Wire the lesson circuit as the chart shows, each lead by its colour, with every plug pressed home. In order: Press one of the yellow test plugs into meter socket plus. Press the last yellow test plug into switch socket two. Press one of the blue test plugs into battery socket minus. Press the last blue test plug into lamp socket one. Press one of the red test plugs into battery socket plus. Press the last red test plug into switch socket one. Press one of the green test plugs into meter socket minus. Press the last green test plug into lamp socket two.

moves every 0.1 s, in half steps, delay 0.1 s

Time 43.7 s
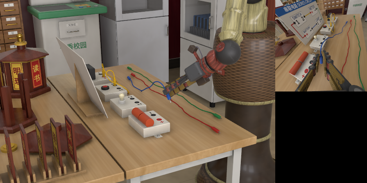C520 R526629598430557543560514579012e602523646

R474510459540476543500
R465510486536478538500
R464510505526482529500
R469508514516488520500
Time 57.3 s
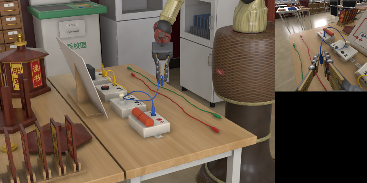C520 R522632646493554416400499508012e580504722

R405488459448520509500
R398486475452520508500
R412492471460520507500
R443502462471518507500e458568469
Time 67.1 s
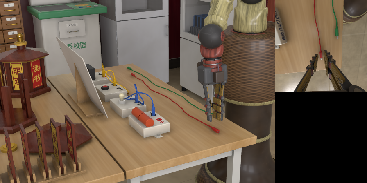C520 R563645575505600493592499540022e599524664

hold
hold
hold
R500496504
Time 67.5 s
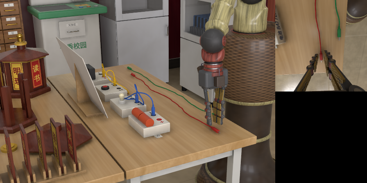C520 R563647575503600492591500541022e600525663

hold
hold
hold
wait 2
Re501534508
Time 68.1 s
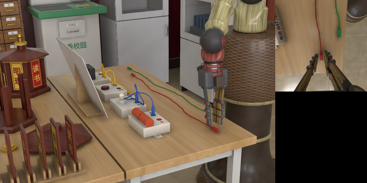C520 R563647575504600492591500540022e599525663

R500494504
hold
hold
hold
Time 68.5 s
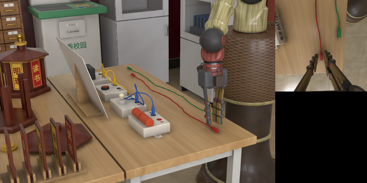C520 R563647575503600492591500540022e600526664

R501508504500498500500
R501516504
R501518504500498500500
R501514502
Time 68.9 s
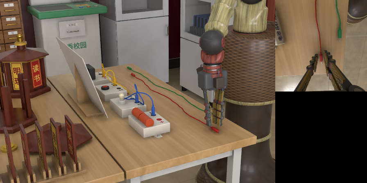C520 R563650576504600493591500541022e600528664

R501512502
R501508502
R501504504
hold
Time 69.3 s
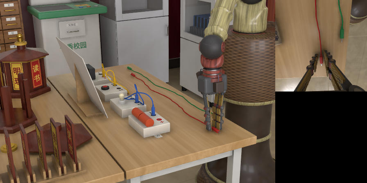C520 R563653575504600493591500542022e599530663

R501500504498500501478
Re499528503
Re498528501
hold
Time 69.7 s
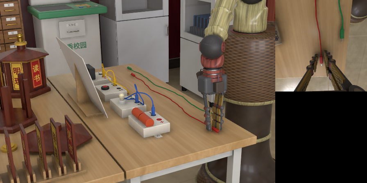C520 R563653575503600492591500542022e599530663

hold
hold
hold
R501500502500500500500
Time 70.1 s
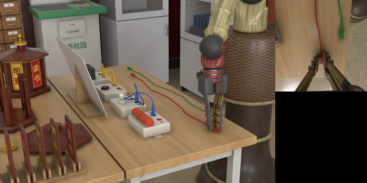C520 R563653575504600492591500542012e599531664

hold
hold
hold
hold
R501488504
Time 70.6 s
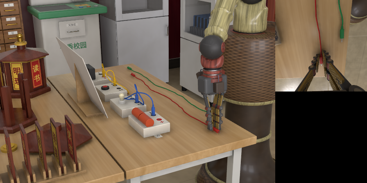C520 R563653575504600492591500542012e599531664

R501474504504498505500
R497456503512490515500
R489446504521484526500
R468452506532480539500
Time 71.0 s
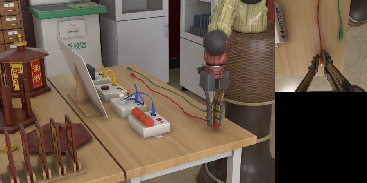C520 R562647575497600498589504546012e601529663

R449464507539476547500
R438472506543474550500
R436472507541472551500
R437470509541472551500
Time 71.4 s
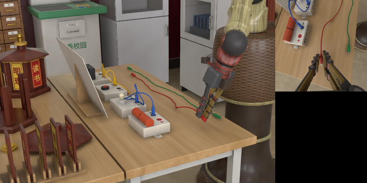C520 R551641576464591522575515564012e606532654

R439468508541472553500
R439470508541472553500
R438470506540472553500
R436474507540472553500
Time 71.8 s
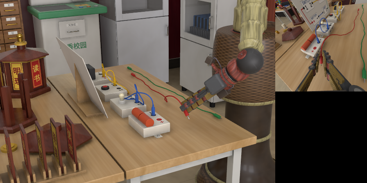C520 R538635577429562534554516583012e610543646

R439480508541472551500
R447492512537474548500
R454502513533478543500
R464506514525482531500
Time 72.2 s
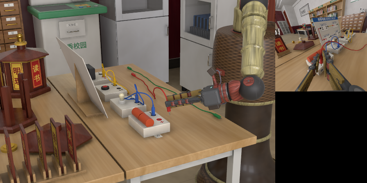C520 R525632578408524530533506594012e611556643

R474504510516488520500
R482502509508494510500
R488500509
R494498507
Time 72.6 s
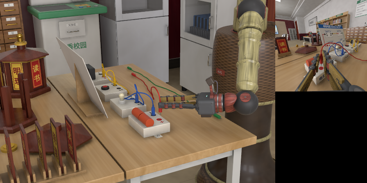C520 R520634579404509525525499597012e609564644

hold
hold
hold
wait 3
R501504502501500502500
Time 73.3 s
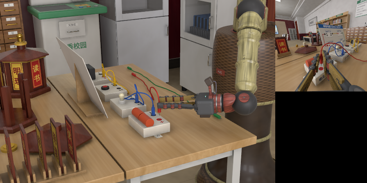C520 R519634580404509525525499597012e609564644

R500510500
R500512500
R500506500
R501504504
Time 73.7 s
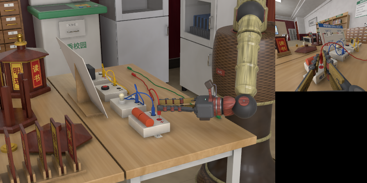C520 R519637579404508526526499597012e609568643

R501506504
R501506504
R501506504
hold
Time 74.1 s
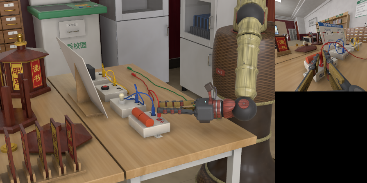C520 R519639579404508525525499597012e608570643

hold
hold
R501504504
R501508504
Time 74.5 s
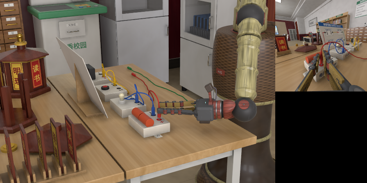C520 R519639579404508525525499597012e608570643

R501510504
R501512504
R501516504e498512494
R500518504499498496500
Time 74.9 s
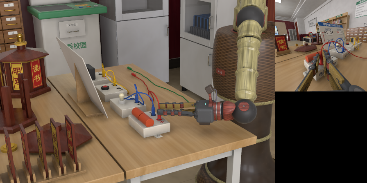C520 R519640579404507526526499597012e608572643

R500522504
R500520504500500496500
hold
hold
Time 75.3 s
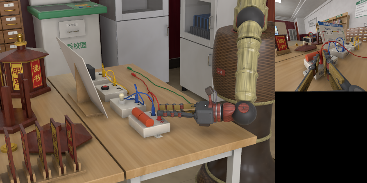C520 R519641579404507526526499597012e608573642

R501508504499500496510
R501498504500500500500
R501496504
hold
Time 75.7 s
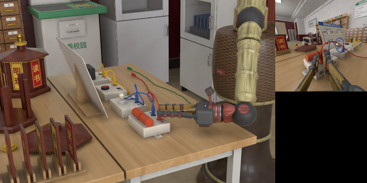C520 R519642579404506526526498596012e608574642

hold
hold
hold
R506492504
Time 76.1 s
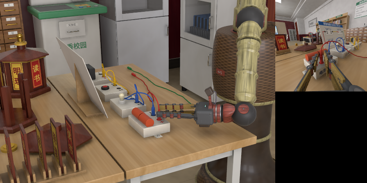C520 R519642579404507526526499597022e608572642

R521488498
R540480493497502499500
R565466490492506495500
R583452494483512489500
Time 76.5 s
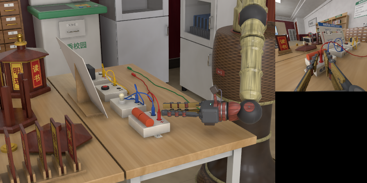C520 R525640578404508527527500596022e611570641

R578430513470520484500
R564414533461530481500
R555402543454538481500
R553402548451542484500
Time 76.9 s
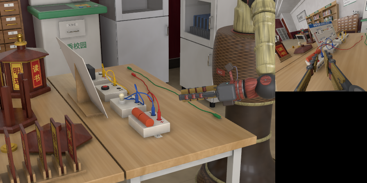C520 R541625581411526537543518589022e617551642

R541410562451546489500
R525424578455550494500
R496456596456552497500
R470484608458552501500
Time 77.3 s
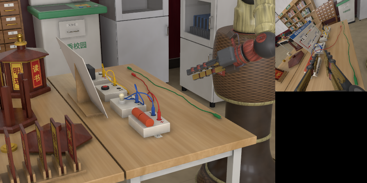C520 R548608595428547551569542559022e617527650

R457500617461554504500
R455502618464556507500
R456502615465558509500
R458500614466558511500
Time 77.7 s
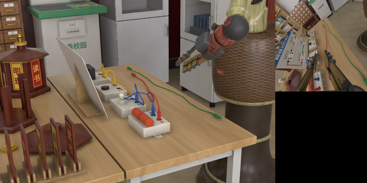C520 R539608619447561559581556515022e609515663

R458500614466556511500
R456502615466554511500
R456502615466554513500
R457500613466556513500
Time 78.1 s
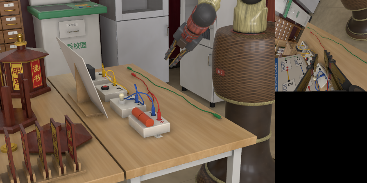C520 R530610643466573560572561467022e600506678

R458500610466554511500
R457500611466554511500
R457502611466554511500
R457502611466554511500
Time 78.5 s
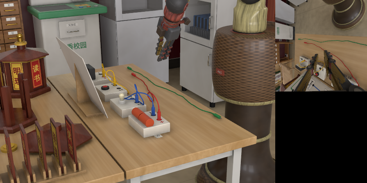C520 R520611667482585550545552427022e596499696

R457502611466552513500
R457500611466554513500
R458500610472556511500
R457500611478558510500
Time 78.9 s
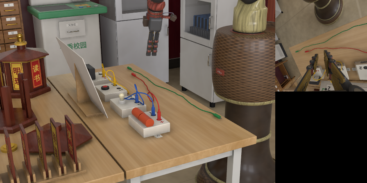C520 R511612690491595531506532405022e595493713

R456502609483560511500
R456506609483560511500
R460526603485560510500
R463550593486562509500
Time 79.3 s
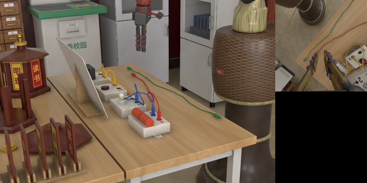C520 R501614714496598520461517409022e591492724

R466572579486562509500
R468584568488562509500
R477584552490558508500
R486580535492550507500
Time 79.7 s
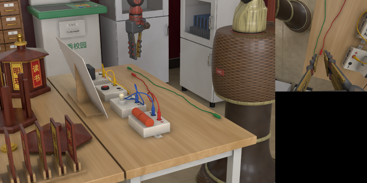C520 R494630730498599511423506436022e582499732

R496568517494538507500e464532507
R501556504496524506500e470526499
R503538497500512504500e479522495
R507528495e487520494
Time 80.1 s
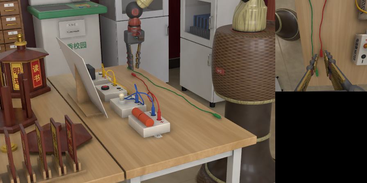C520 R492644734497600507409501458022e574506734

R502510495e490512495
Re493506498
hold
hold
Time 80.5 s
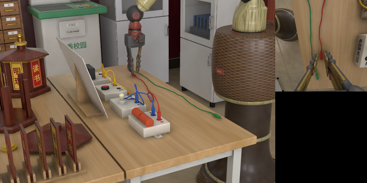C520 R492647734497600508409500458022e573508734

hold
hold
hold
R503498497
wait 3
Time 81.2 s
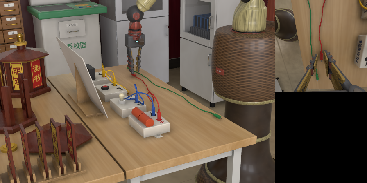C520 R492647733497600508409500458022e573508734

R503506497
R504516494
R505520496
R502516499
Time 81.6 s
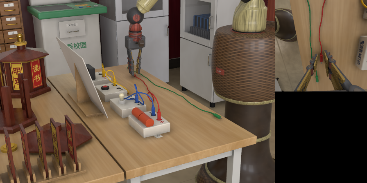C520 R493650732497600508409500458022e572509733

R502512499
R502510499
hold
hold
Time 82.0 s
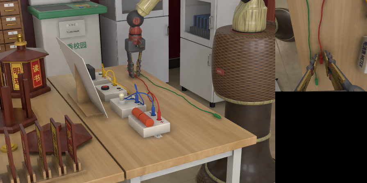C520 R492653732496600508409500458022e571511733

R504502500500500500478
hold
hold
hold
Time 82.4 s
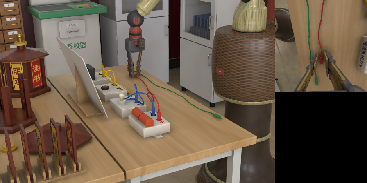C520 R492653732496600508409500458021e571511733

hold
hold
hold
hold
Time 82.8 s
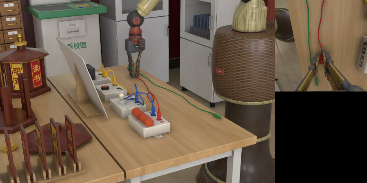C520 R492653732496600508409500458012e571512733

hold
hold
R504482500497502497500
R506464498490506495500
R511442483477512490500
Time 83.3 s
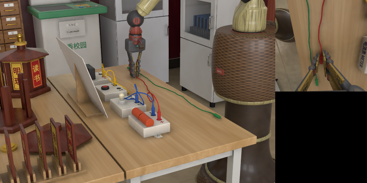C520 R493652732497600507409500459012e571511733

R522432462461518483500
R530434439450524481500
R535440423443526481500
R539444417440528484500
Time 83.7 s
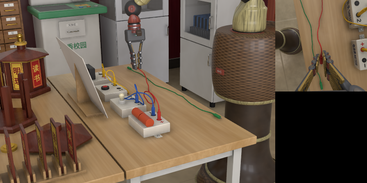C520 R496640724506598482404500471012e573504738

R537446413438530489500
R533464408438530494500
R525484403439532498500e504524509
R519504399441536501500
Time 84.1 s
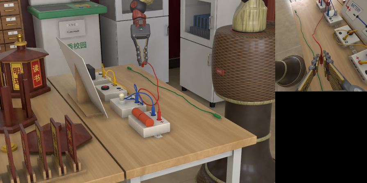C520 R504630706505581441400500492012e577503742

R509512400445538506500
R485512411446542510500
R457502426449544513500
R431494447454548515500
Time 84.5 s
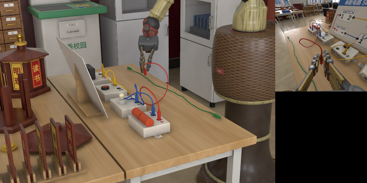C520 R504632685483550415402499519012e578513741

R416490464458552518500
R420494470466550517500
R433500470474546516500
R454506468482536513500
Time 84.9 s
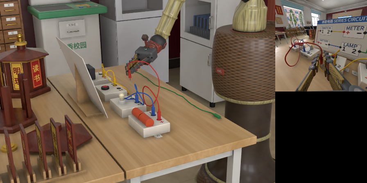C520 R487631676449520417415499552012e573525736

R470512471488526509500
R483510479
R490504485
hold
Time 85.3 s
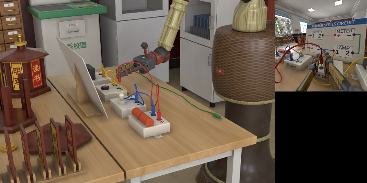C520 R479634670433509427426499568012e571533728

R499498498
hold
hold
hold
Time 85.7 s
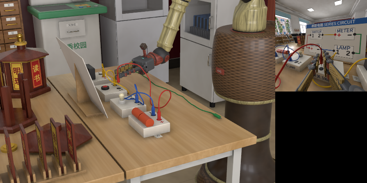C520 R478634669433509427426499568012e571534727

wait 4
R503496503
hold
hold
hold
